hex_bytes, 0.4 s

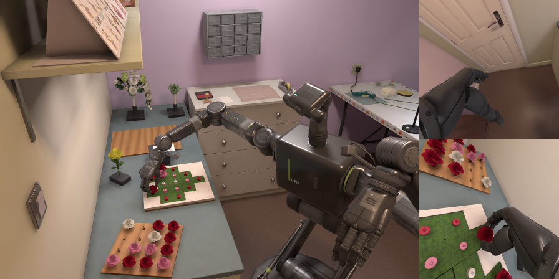R -294 918 1231, -3 100 4, -61 1 -79, 36, tips 15 21 124, 24 70 125, 6 72 126, -10 41 61, -21 40 55. L 303 554 522, 0 100 0, 74 0 67, 96, tips 15 12 123, 21 -106 124, 4 -106 125, -13 -107 122, -28 -104 102. Base. Camera 973, -1 48 88, 100 3 0

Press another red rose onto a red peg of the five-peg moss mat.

7F57F97CA800800800CA07F57F47FD8008008008008008008037FD7E980080080080D7F7800800800800000800800800800800800800800800800800800800800800800800800
